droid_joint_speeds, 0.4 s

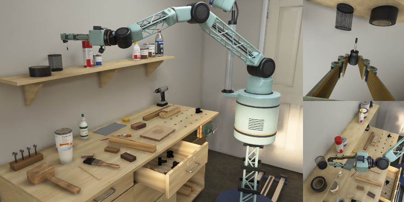R joints -134 53 59 62 -42 -55, -702 1059 1607, -12 99 2, -99 -12 0, 35. Torso joints 352. Base. Camera -1982 73 1646, 90 34 -26, 35 -94 -1

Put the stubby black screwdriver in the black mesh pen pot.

[0.01, -0.01, 0.01, -0.02, 0.02, 0.02, 0.86, 0.000, -0.002, 0.000, -0.117]
